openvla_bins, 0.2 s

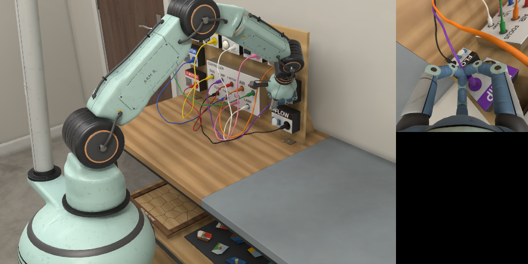R 258 -93 1585, -1 48 88, 46 -78 43, 0, tips 0 1 132, 9 6 131, -9 5 131. Base. Camera 828, -7 -89 -45

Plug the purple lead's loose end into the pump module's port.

131 128 129 128 128 128 7 128 128 128 128 128 128 128 128 128 128 128 128
